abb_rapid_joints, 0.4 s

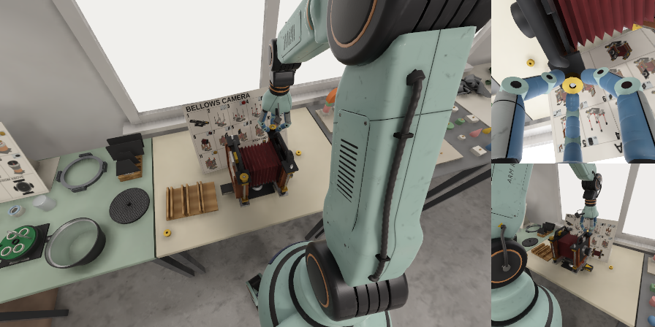R joints 18 19 107 2 49 -48, 441 -140 258, 1 0 -100, 88 47 1, 25, tips 0 -20 146, 18 9 147, -18 10 146. Torso joints 310. Base. Camera 33 177 771, 50 -26 -83, -46 -89 0
MoveAbsJ [17.8,18.8,107.1,2.4,48.6,-47.5], vmax, fine, tool0;
g_MoveTo 24.8;
Set_thumb [0.0,-20.4,146.4];
Set_index [18.0,9.4,146.8];
Set_middle [-18.2,9.7,146.2];
Set_torso [310.3];
Set_base [0.0,0.0,0.0];

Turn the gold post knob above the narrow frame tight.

MoveAbsJ [17.9,18.8,107.0,2.4,48.8,-96.6], vmax, fine, tool0;
g_MoveTo 28.7;
Set_thumb [0.0,-21.9,146.4];
Set_index [18.9,10.4,147.0];
Set_middle [-19.3,10.3,146.1];
Set_base [0.2,0.0,0.0];
